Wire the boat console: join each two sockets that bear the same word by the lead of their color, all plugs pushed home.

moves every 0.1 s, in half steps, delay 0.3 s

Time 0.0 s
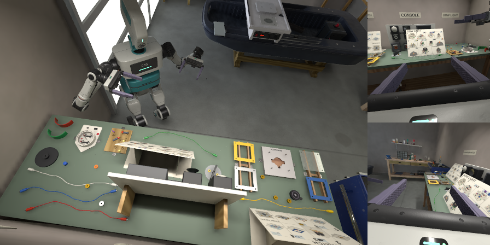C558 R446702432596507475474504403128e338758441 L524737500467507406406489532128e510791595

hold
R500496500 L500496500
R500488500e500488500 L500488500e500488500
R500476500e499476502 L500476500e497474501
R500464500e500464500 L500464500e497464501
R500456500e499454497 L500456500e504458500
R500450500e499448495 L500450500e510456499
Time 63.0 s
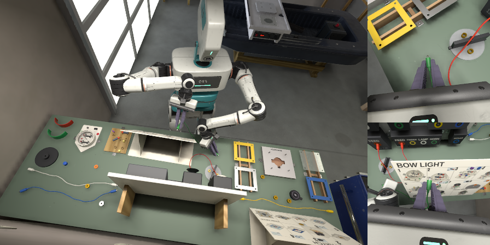C558 R508712374488593465405500532013e441652390 L572775362544585471445500416013e608684385

hold
R498498499 L501496503
R494494499 L499486502499502502500
R489490498 L498472499e508472502
R485486498498498499500 L498462499498504503500
R480480495497496498500 L498448499498506503500
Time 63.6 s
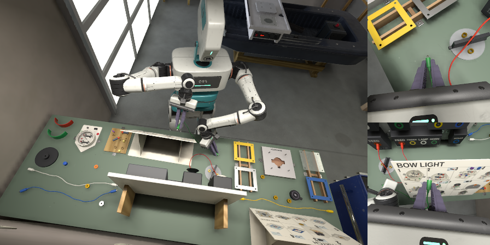C558 R507712374488593465405500532013e440652390 L572775363544585471445501417013e609683385

R474474493 L501432498497508505500
R466468494497496498500 L502416497496510507500
R462464493497496498500 L505402496496512507500
R458462493496494495500 L508396495496512507500
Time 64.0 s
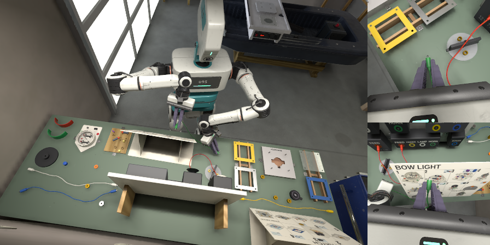C558 R503708373490593463405502530013e435653394 L571765362540586468441497419013e613674387

R459460491496494495500 L513394494495512509500
R459460491497496498500 L514394492495514509500e557444541
R460462490497496498500 L515396490496516507500e555448545
R463466484498494496500 L516396489498516508500e555460548
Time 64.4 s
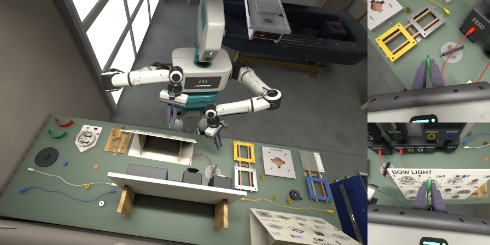C558 R495700371495592461404506526013e424656401 L573743362532587461435490425013e625662394

R463468480498494496500 L514396488497518510500e557472549
R469474467498494499500 L510396480497524510500e553478548
R474482454501494503500 L506398475497530510500
R483498431504494505500 L495410466498534511500
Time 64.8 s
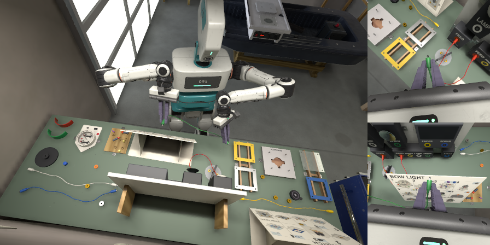C558 R486692368499591459403509522013e418659408 L576719359520587455427483434013e638653404

R492508413505494508500 L484426460499540513500
R494512398505494510500e533492461 L480444455500542512500
R493512393506494513500 L481458451499542509500
R488514399505494515500 L478470444499544509500
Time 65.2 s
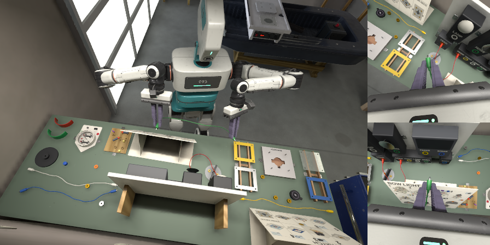C558 R481689356499592461402507517013e420661404 L576698354501587451415475454013e646652412

R485520409503494514500 L477476437501546510500
R476536436503494514500 L480486432502544508500
R465554465503494514500 L482494433500540507500
R455570485503494514500 L485502444501532505500
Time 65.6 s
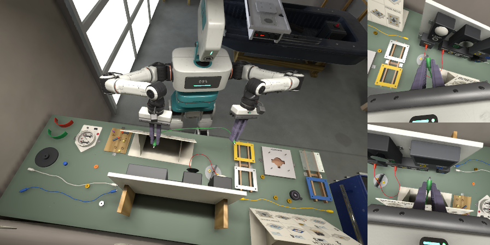C558 R479692334492594466401496513013e429659395 L572689342479587455406469484013e646657409

R454578495504494512500 L491508457500522504500
R459578498503496511500 L491514469500516504500
R468574499501496510500 L490518478500512504500
R477576503501496510500 L484526483500510504500
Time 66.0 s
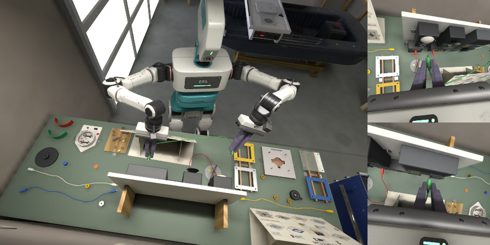C558 R471705327484594469401485508013e427665394 L568689328463586465407464509013e640661402

R486578503502498508500e492520502 L478534489498508503500
R500578504502500508500 L470546496498506503500
R512578507502500508500 L464558502500502504500
R527580509500502507500 L452568506497500505500
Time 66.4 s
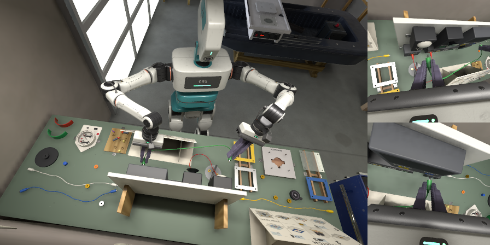C558 R465722327477593470403478505013e423671396 L565694324457585469410460517013e638665399

R538578507499504506500 L442574507496498507500
R547572503500504504500 L434576504495494509500
R550566498500504504500 L427576500495492509500e483528485
R550560491499506502500 L423570493493490508500e470524480
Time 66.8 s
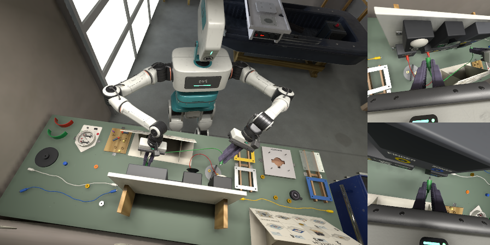C558 R468740328471591471404472506013e428677391 L556707324454583468411458520013e638673397

R549552485500504500500 L422562486490488508500e462524477
R542542481500504500500 L426550479490486508500e455518477
R536532480 L435538477493486508500
R524520484 L453524481494490506500
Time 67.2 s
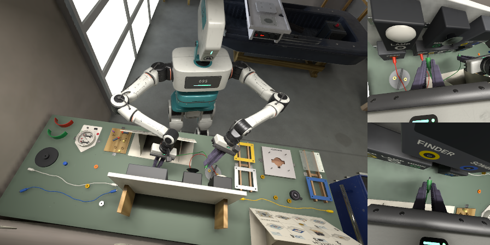C558 R479754327468590472405469510013e438682383 L539723323451578461413454516013e632679393

R514510488 L472512485495494504500
R506506494 L488506493
hold
R500500500500502500500
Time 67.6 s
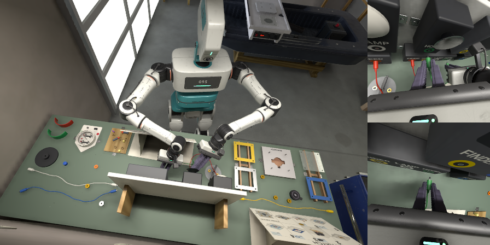C558 R486761323467590472406469511013e445685379 L527731318452574453414450511013e624681389

hold
hold
hold
hold
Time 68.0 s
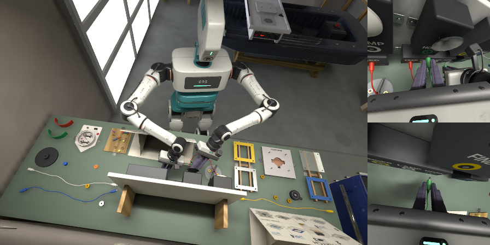C558 R487761323467590472406469512013e445686379 L526731318451573452414450510013e623682389

R500498500
hold
R499498502
hold
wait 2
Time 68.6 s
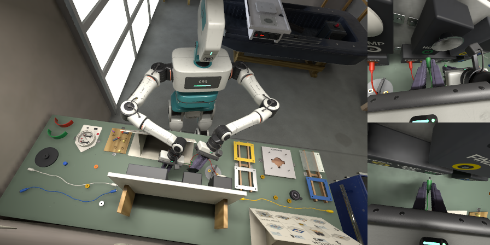C558 R486761323467590472406469512013e445685379 L526731318451573452414450510013e623682389

R501502491497498501500 L497500493498498499500
R499502483 L496500488
R498502485 L497502486
R500502488e503496499 L500502488
R500500488e503496499 L500500488
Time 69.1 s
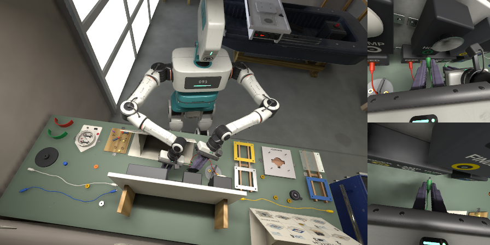C558 R486761322467590471406469511013e446686379 L526731317452573451414450510013e622681388

R498498485e503498499 L501498487
R496500479e505500499 L502498480
R495500474e507500497 L504500474497498501500
R496498476495498501500e503494499 L504500474
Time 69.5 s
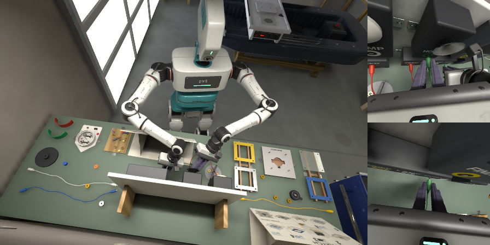C558 R486761320467590472406469511013e447685378 L525732315452573452414450510013e621682388

R497498477493498500500e497498501
Re496498502
hold
hold
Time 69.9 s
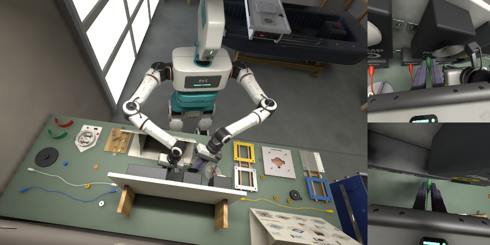C558 R486761319467590473406468511013e448685378 L525731314451574453414450510013e620682388

R496498472 L505502473
R495498466491498499500 L505502468495496501500
R493498461 L507502465
R494498456488498500500 L508502460493494500500
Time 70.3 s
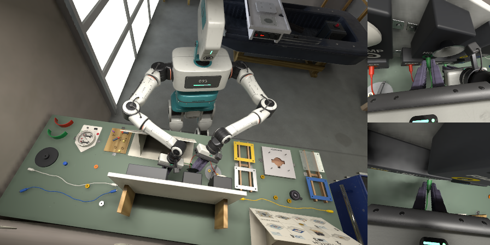C558 R486761319467590473406469511013e448685378 L525731314452574453414450510013e620682388

R493498454487498502500 L509502459
R492498451 L509502454
R492498455487498502500
R492498455
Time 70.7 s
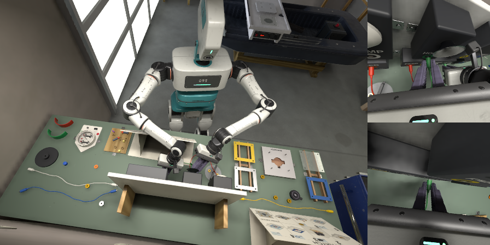C558 R486761318467591473406469511013e448685378 L525731314451573453414450511013e619683388

hold
hold
L510502452487490502500
L509502450485488502500
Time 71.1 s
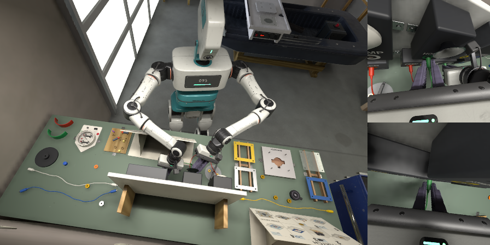C558 R486761318467590473406468511013e449685378 L525731314451574453414450511013e619683388

L511502451
hold
L513502452491492499500
hold
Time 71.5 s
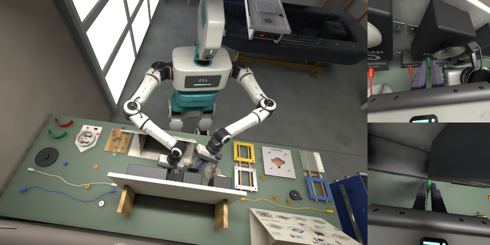C558 R486761318467590473406468511013e449685377 L525731313451572450414450511013e620683388

hold
R492498448 L514500446
R490498443 L516500439
R490498440 L515500437490490501500
R490498443 L515500441
R492498455 L513502452490490501500
